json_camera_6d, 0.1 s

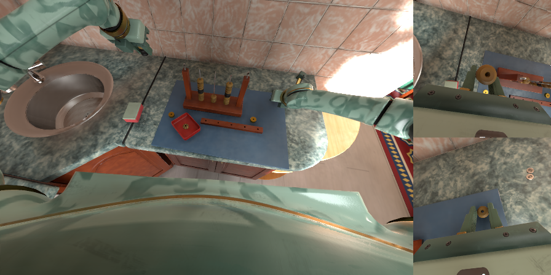R 345 -196 674, 12 -27 96, 98 17 -8, 25. L -215 -302 475, 10 -12 99, 98 17 -8, 26. Base. Camera 558, 0 -44 -90
{"right": {"position": [0.345, -0.196, 0.674], "rotation": [0.143, -0.949, -0.281, 0.982, 0.171, -0.079], "gripper": 0.025}, "left": {"position": [-0.215, -0.302, 0.475], "rotation": [0.158, -0.979, -0.132, 0.983, 0.169, -0.075], "gripper": 0.026}, "base": [0.000, 0.000, 0.000]}

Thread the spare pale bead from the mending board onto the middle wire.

{"right": {"position": [0.336, -0.207, 0.653], "rotation": [0.143, -0.949, -0.282, 0.982, 0.172, -0.078], "gripper": 0.020}, "left": {"position": [-0.215, -0.302, 0.475], "rotation": [0.158, -0.979, -0.133, 0.983, 0.169, -0.075], "gripper": 0.020}, "base": [0.000, 0.000, 0.000]}
